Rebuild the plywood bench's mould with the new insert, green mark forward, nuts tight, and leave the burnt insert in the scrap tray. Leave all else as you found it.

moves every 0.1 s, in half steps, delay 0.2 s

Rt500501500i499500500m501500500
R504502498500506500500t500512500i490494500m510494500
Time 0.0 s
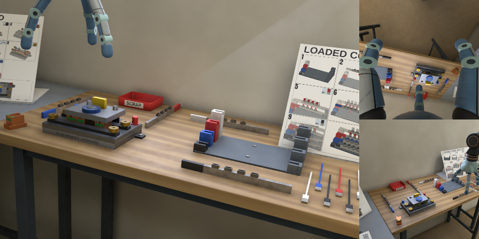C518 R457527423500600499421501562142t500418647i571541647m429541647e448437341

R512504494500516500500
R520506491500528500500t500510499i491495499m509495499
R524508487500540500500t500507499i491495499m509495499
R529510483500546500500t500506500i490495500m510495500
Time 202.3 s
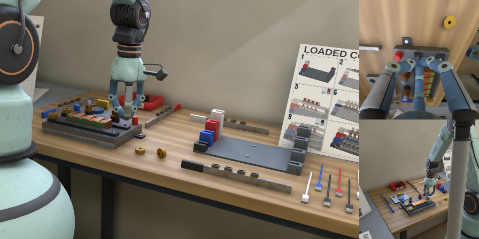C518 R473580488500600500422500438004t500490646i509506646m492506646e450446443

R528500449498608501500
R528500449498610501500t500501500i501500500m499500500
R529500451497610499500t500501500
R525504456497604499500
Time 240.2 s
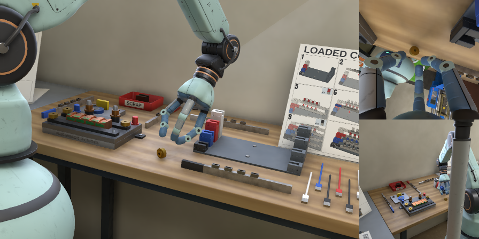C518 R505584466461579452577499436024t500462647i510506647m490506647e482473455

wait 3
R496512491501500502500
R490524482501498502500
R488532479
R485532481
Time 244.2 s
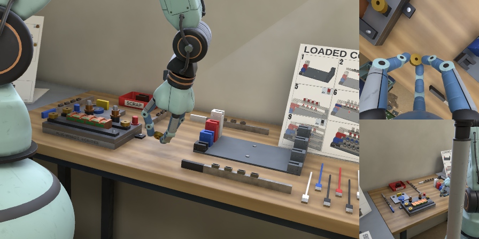C518 R496585469481594530595525483019t500472648i512507648m492506647e471450434

R494512512547484477500
R497520507546486475500
R500524500542488476500
R502520499531492481500
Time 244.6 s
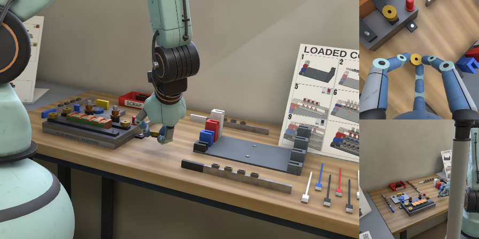C518 R494587473490580559599511502019t500472648i512507648m492506647e475452432

R502516499518496487500
R500518500508498494500
R500520500
R500512500
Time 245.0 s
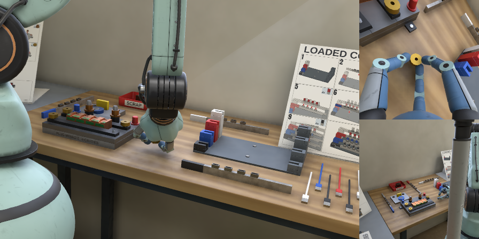C518 R495591473495569573600499508019t500472648i512507648m492506647e487460432

hold
Ri498497499
hold
Rt500495499i498499498m498501500
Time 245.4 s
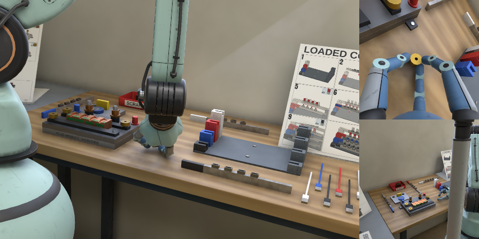C518 R495593473495568573600498508018t500472648i512507648m493506647e490463433

Rt500497499m497502500
Rt500497499i497499498
Rt500496499i497498499m496502501
Rt500494500i499499500m495502502
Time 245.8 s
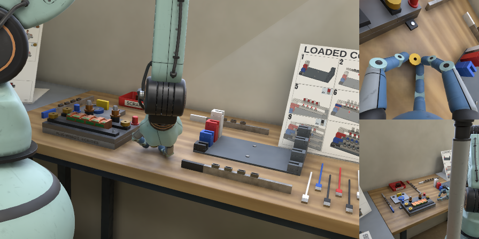C518 R495593473495568573600498508020t500468647i511506647m493506646e490463433

Rt500492500m494502502
Rt500492501i501500500m493501503
hold
R500502500
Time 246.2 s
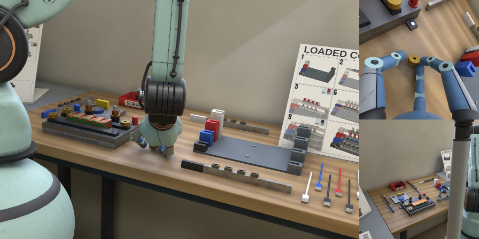C518 R495593473495568573600498508024t500461647i509506647m493507646e490463433

Rm493500502
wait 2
R505496494m493500503
R508488487m492500503
R506478481492500498500m494501503
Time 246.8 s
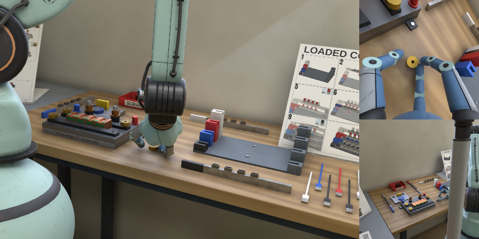C518 R495593474495568573600498508027t500457648i510506646m492506646e489463433

R502472479483500500500m500501500
R499474488474498498500t500502499m504500498
R499482498467498498500
R498484504466500499500t500502499m503499498
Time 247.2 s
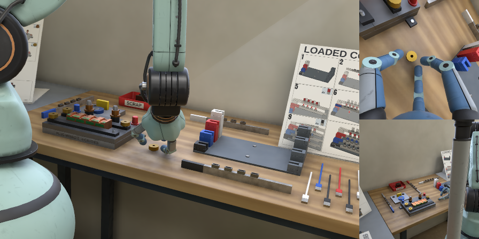C518 R496589470496573569600498508031t500457648i510506646m485507649e484457429

R499484506466500499500t500502500
R498486504464500498500t500501500
R499486503464500498500
R499486503464500498500
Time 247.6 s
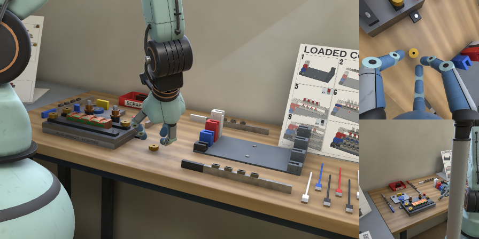C518 R495585469496587549600500509027t500460647i510506646m489506647e471448430

R501486504464500498500
R499486506464500498500
R501488504464502498500
R501490502467502498500
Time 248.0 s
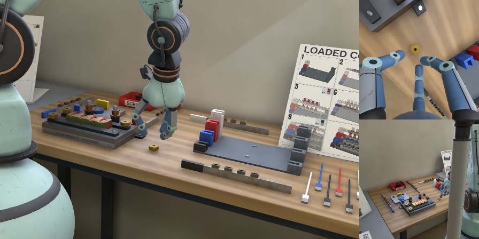C518 R495582469498597525600500510026t500460647i510506646m490506647e462445432

R502492499474502498500
hold
R502498499496500501500
hold
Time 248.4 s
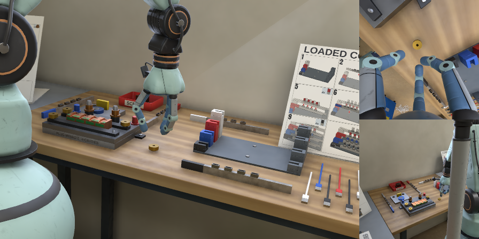C518 R496580469500600502600500509026t500460647i510506646m490506647e459445435

hold
R497502502500482500500t500507500i511506500m490506500
R493502505499458498500t500513500
R491500508499430498500t500513500
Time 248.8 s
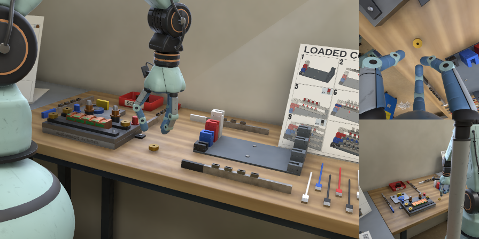C518 R496580469499600500600501509026t500460647i510506646m490506647e459445436

R488500511500408500500t500500499i501501499m499501499
R489500512500396500500t500502497i492496496m508495496
R489500512500388500500t500504500i501501500m498501500
R487500514500386500500
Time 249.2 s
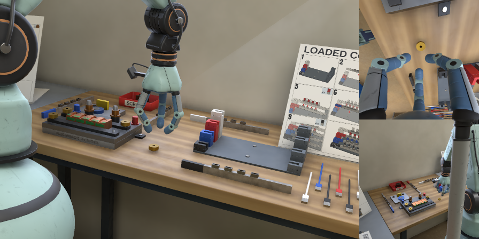C518 R494580471500600500584500555033t500472647i520511646m481511646e458445437

R488504511500386500500
R495508506500392500500
R498514501500398500500
R500518500499426498500
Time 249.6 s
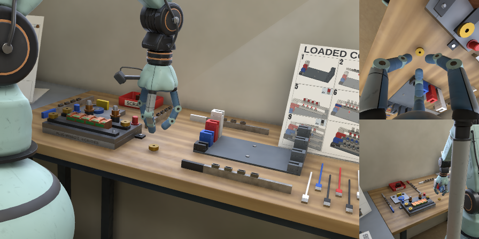C518 R492580473500600500514500599031t500476647i520511646m480512646e457446438

R500520500499458498500
R500512500500480500500
hold
hold
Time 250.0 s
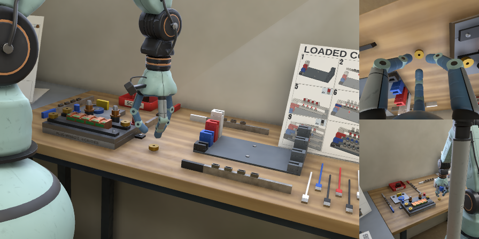C518 R492584474500600499459501591032t500476647i520512646m479512646e459447440

hold
R500512500
R500526500502502499500
R498532501
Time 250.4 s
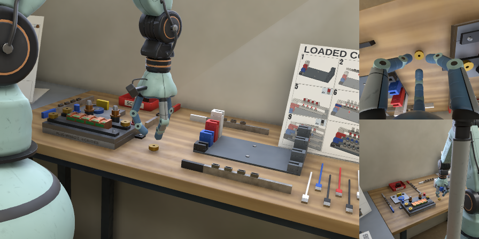C518 R492584473500600499457501590032t500476647i520512646m479512646e459448440

R498532501
R500530500
R502522499
R500510500
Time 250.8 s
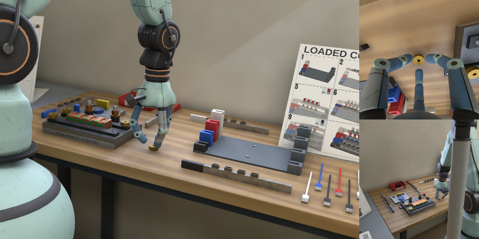C518 R491591474500600500457500590032t500476647i520512646m479512646e462451444

hold
R500500500
hold
Rt500505500i497498501m504498501
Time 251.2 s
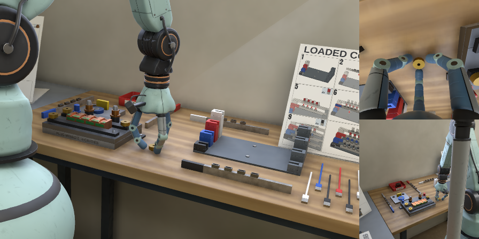C518 R491593474501600500457500590032t500476647i520512646m479512646e464453446

hold
Rt500505500i496498500m504497500
Rt500505500i495497500m506497500
Rt500505500i495497500m506497500
Rt500502499i498499499m502499499
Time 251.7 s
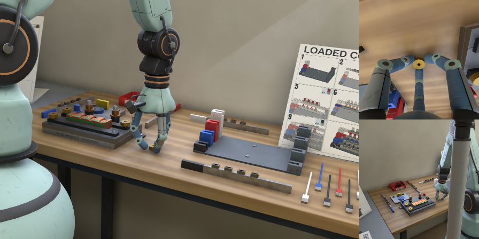C518 R491593474501600500457500590024t500481647i518510647m482510647e464453446

Rt500505497i494497496m506496496
Rm507496496
R500498500
R500486500500492500500m506496497
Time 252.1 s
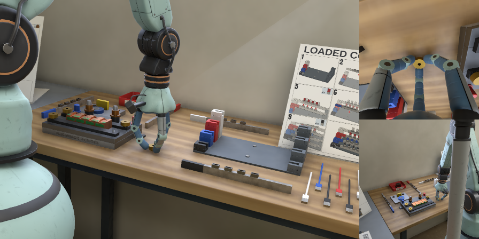C518 R492593474501600500457500590021t500482647i516509647m484510647e464453446

R500472500500480500500
R500458500500454500500
R497450499498430501500
R490450502500414500500
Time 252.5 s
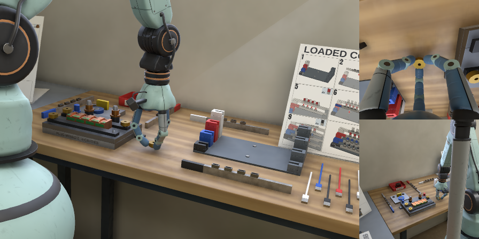C518 R492590474501600500451500587021t500483647i516509646m484510647e462451444

R478458503500408500500
R460476506500404500500
R444490507499404498500
R437498507499406498500
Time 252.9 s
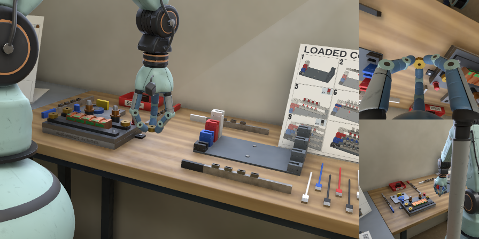C518 R489580474500600500410500544021t500483647i516509646m484510647e456445438

R435500508500406500500
R438500509498408501500
R444500507500416500500
R457502505501436502500
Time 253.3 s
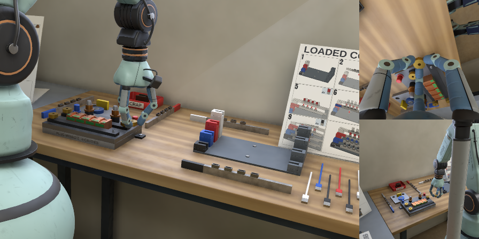C518 R476579475501600500404501474021t500483647i516509646m484510647e450443436

R472504502499456503500
R490504502500478500500
R498502501
hold
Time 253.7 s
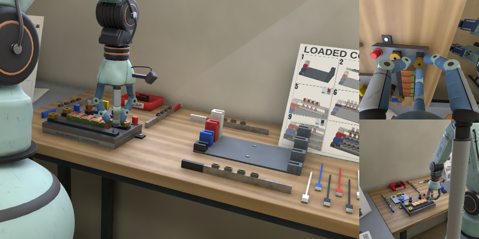C518 R467579477500600500428500430021t500483647i516509646m484510647e446442437

hold
R499508498499500503500t500506497i493496497m507494496
R499518498
R500520500
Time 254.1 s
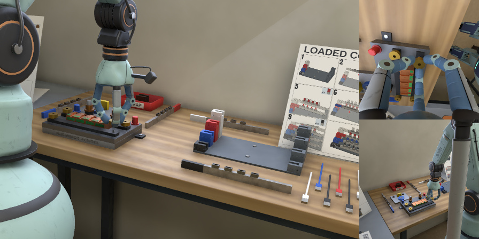C518 R466580477500600500430500428021t500483646i516509646m484509647e446442437

R500514500500502500500t500506498
R499508498500506500500
R500502500500518500500
R500500500500556500500
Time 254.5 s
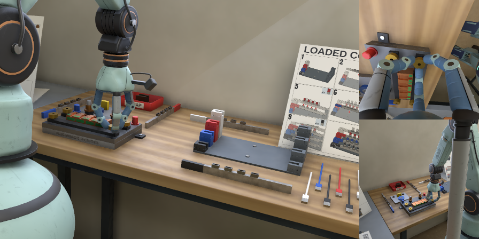C518 R466584476499600500429499429020t500482646i516509646m484509646e448444440

R500500500500596500500
R500500500500612500500
R500502500498616501500
R500502500498616501500
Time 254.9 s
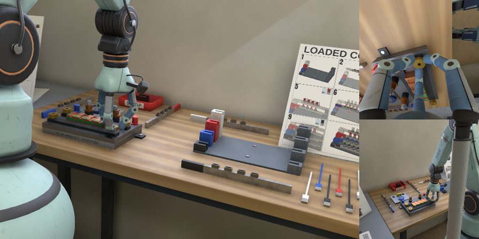C518 R466584476500600500404500472020t500482647i517508646m485509646e448444440

R500500500500616500500
R500500500500616500500i492498497
R500502500499616503500
R500502500499616503500
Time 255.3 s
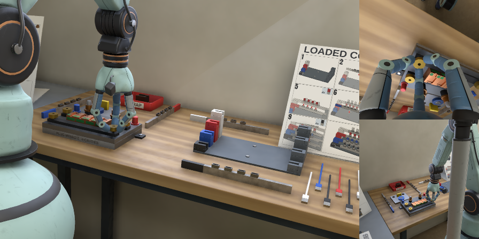C518 R466584476500600500417500556020t500482647i517508646m485509646e448444440

R500500500500616500500
R498500501500616500500
R498502501498616501500
R500502500498616501500
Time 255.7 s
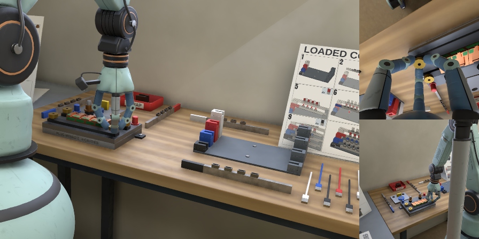C518 R466584476500600500489500599020t500482647i516509646m484509646e448444440

R500500500500616500500
R500500500500616500500
R500502500501616502500
R500502500501616502500
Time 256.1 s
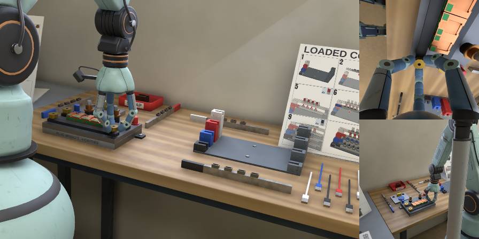C518 R466584476500600500570500572020t500483647i516509646m484509646e448444440

R500500500500614500500
R500500500498616501500
R500502500498616501500
R500502500500614500500
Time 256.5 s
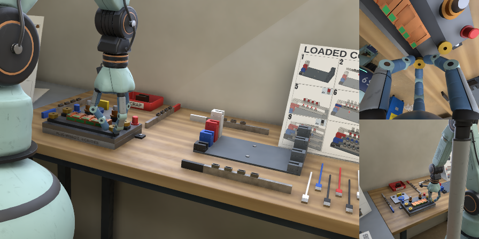C518 R466584476499600500600501493020t500483647i516509646m484509646e448444440

R500500500500616500500
R500500500500618500500
R500502500498616501500
R500502500498614501500
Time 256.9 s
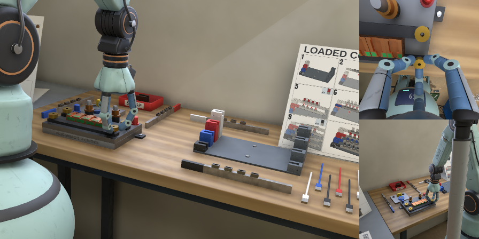C518 R466584476499600500558501419020t500483647i516509646m484509646e448444440

R500502500500610500500
R500500500500568500500
R500500500500526500500
hold
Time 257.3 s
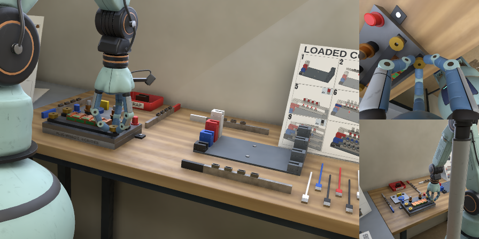C518 R466584477500600500483500402020t500483647i516509646m484509646e448444440

hold
R500498500500494500500t500505498i494498498m505497498
R500494500500484500500t500502499i498499499m502499499
R500488500500446500500t500499500i501500500m499500500
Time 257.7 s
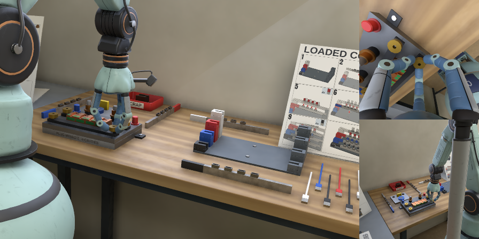C518 R466584477500600500478500402020t500483647i516509646m484509646e448444440

R499486498500406500500t500497500i503501500m498501500
R499490498500386500500t500496500i503501500m497502500
R500498500500384500500t500496500i502501500
R501500502502382499500i501501500
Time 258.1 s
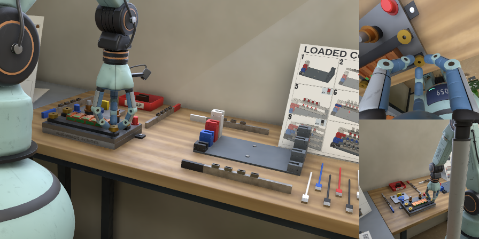C518 R466582476499600500528500404024t500480647i518510647m482509647e447443438

R500500500502382499500
R499498498500384500500
R500498500500384500500
R500500500502384499500
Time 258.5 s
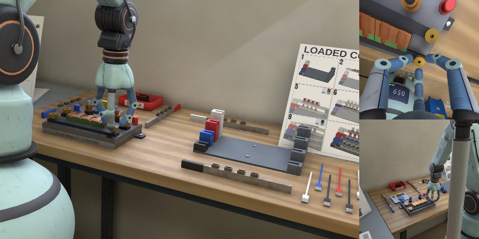C518 R466581476500600500592500461029t500477647i520511647m480511647e447443438

R500500500502384499500
R500500500500382500500
R500500500500384500500
R500500500500382500500
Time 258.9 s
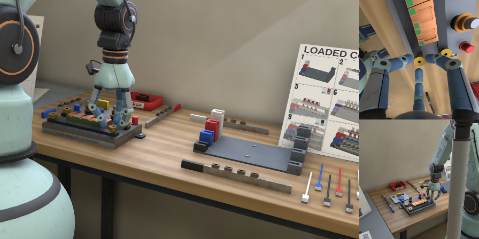C518 R466581476500600500589500546030t500477647i520511647m480511647e447443438

R500500500502384499500
R500500500502382499500
R500500500499384498500
R500500500499384498500
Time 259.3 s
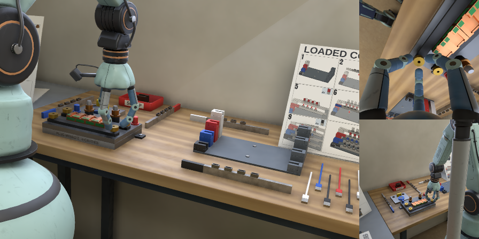C518 R466581476499600501521500598030t500477647i520511647m480511647e447443438

R500500500500382500500
R500500500500382500500
R500500500502384499500
R500500500502384499500
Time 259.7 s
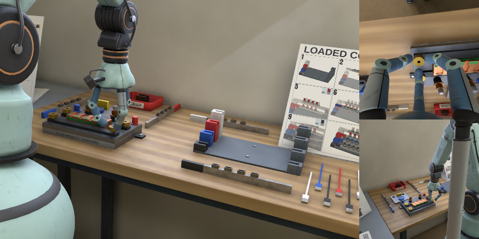C518 R466581476499600500438500578030t500477647i520511647m480511647e447443438

R500500500500384500500
R500502500500382500500
R500506500502384499500
R500512500502384499500
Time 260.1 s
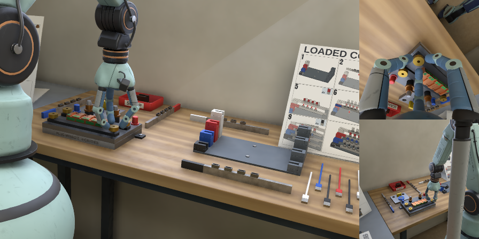C518 R466581476499600500400499501030t500477647i520511647m480511647e447443438

R500514500502392499500
R500510500500430500500
hold
hold
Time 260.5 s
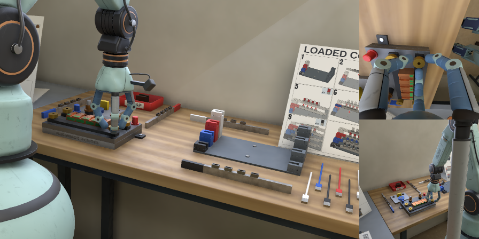C518 R466584476499600500430500429030t500477647i520511647m480511647e448444440

hold
R501498502t500505500i495498500m505498500
R503498501500504500500
R502498499500510500500t500505500i495497500m505497500
R500500500500518500500t500501500i498498500m505497500
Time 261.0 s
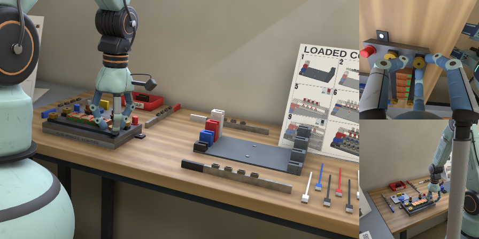C518 R466584476499600500433499426028t500478647i519511647m481511647e448444440

R500500500500544500500t500506497i493496496m508495496
R500500500500574500500t500512494i485492491m515491491
R500500500500596500500t500517491i479489487m520487486
R500500500500604500500
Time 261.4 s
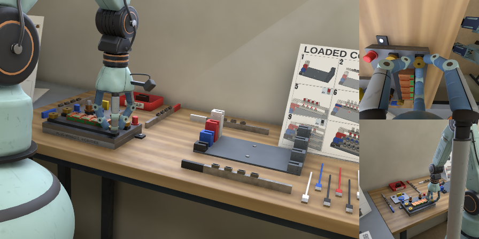C518 R466583476499600500421499439021t500481647i516509647m485509648e448444440

R500500500498610501500i480490488
R500498500498610501500
R500498500498610501500m518488488
R500498500500612500500
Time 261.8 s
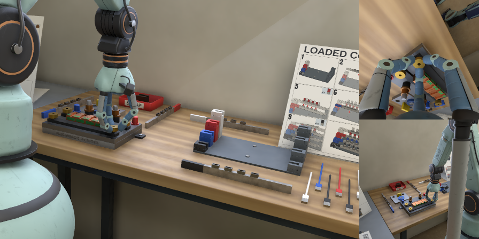C518 R466584476499600500401499511018t500483646i515508646m486509646e448444440

R500498500500610500500
R500500500500608500500
R500500500498610501500
R500498500499610503500
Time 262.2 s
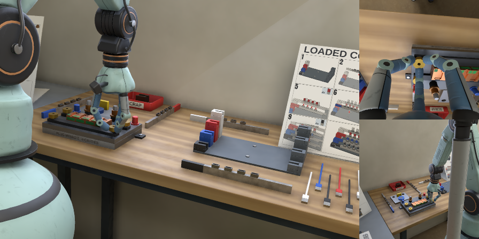C518 R466584476500600500441500581018t500483646i515508646m486509646e448444440

R500498500501610502500
R500498500500610500500
R500500500498612501500
R500500500498608501500
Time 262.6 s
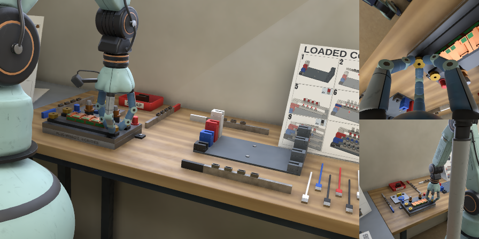C518 R466584476499600500520500598018t500483646i515508646m486509646e448444440

R500498500500608500500
R500498500500610500500
R500500500500612500500
R500500500500612500500i479491488m518487488
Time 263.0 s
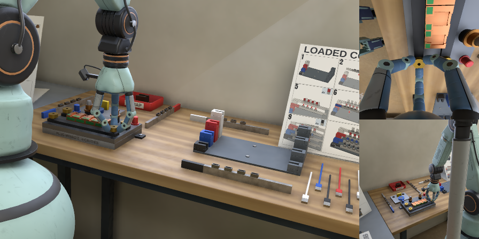C518 R466584476500600500586501552018t500483646i515508646m486509646e448444440

R500498500500610500500
R500498500500610500500
R500500500500610500500
R500500500501608502500
